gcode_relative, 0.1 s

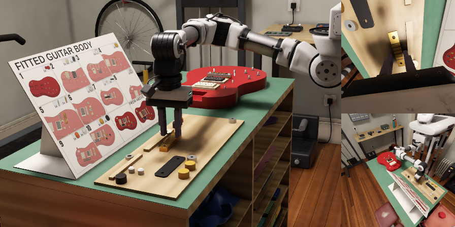R 574 369 922, 0 -1 -100, 99 10 0, 29. Base. Camera 70 1304 1335, 45 -83 -32, -89 -46 -5

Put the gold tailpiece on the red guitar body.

G91 G1 X0.0 Y0.4 Z-0.3
